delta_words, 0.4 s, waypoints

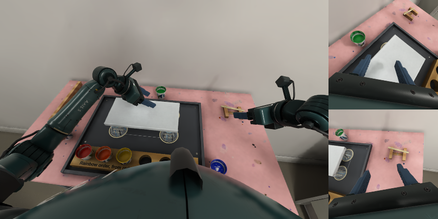R 296 398 319, -17 77 62, 96 0 26, 72. L -63 439 427, 61 75 25, 39 -1 -92, 64. Base. Head 6 50. Camera 555, 0 77 64, 100 0 0

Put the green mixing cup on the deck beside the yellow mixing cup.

R right 0 tipaway 0 L right 47 down 34 away 134 tipaway 2 ccw 13 tipright 2 E500500
